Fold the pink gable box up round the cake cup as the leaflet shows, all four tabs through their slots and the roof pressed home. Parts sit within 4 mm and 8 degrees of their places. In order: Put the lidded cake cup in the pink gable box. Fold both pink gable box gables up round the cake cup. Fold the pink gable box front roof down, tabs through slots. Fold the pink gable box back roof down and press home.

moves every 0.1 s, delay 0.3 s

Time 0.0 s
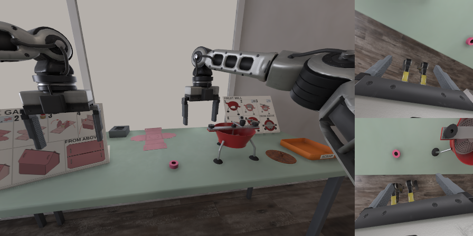C515 R522532357500600500594500535110e569496305 L435533318500600500594500535110e412491251

hold
R500498500 L500498500
R500494500e500494500 L500494500e500494500
R500488500e500488500 L500488500e500488500
R500483500e500483500 L500483500e500483500
R500479500e499480500 L500479500e501480500
R500474500e498478500 L501474500e502478500
R500476500e499479500 L500476500e501479500
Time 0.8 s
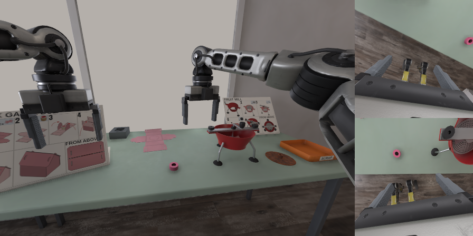C515 R522531357500600500594500535110e568496305 L435532318500600500594500535110e412492251

R500480500e500480500 L500480500e500480500
R500482500e500480500 L500481500e499480500
R500480500e500479500 L500480500e500480500
R500479500e500479500 L500479500e500480500
R500480500e500480500 L500480500e500480500
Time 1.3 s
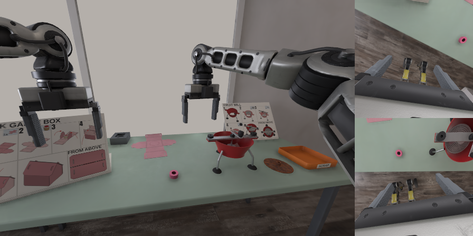C515 R522530357500600500594500535110e568496305 L435531318500600500594500535110e412492251

R500480500e500480500 L500480500e500480500
R500479500e500480500 L500480500e500480500
R500480500e501480500 L500481500e500480500
R500482500e501480500 L500481500e500480500
R500480500e500480500 L500479500e500480500
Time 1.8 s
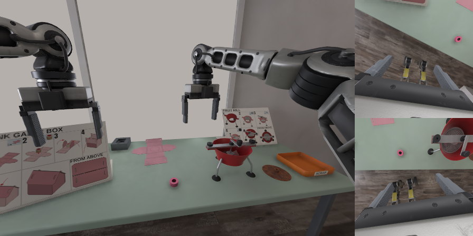C515 R522530357500600500594500535110e568496305 L435531318500600500594500535110e412492251

R500480500e500480500 L500480500e500480500
R500481500e500480500 L500481500e500480500
R500481500e501480500 L500481500e500480500
R500480500e501480500 L500480500e500480500
R500482500e501481500 L500482500e499480500
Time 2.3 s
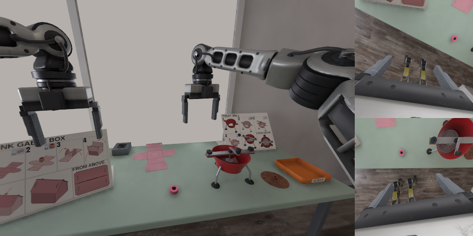C515 R522530357500600500594500535110e568496305 L435531318500600500594500535110e412492251

R500487500e503482501 L500487500e498482500
R500493500e502489500 L500493500e498489500
hold
hold
hold
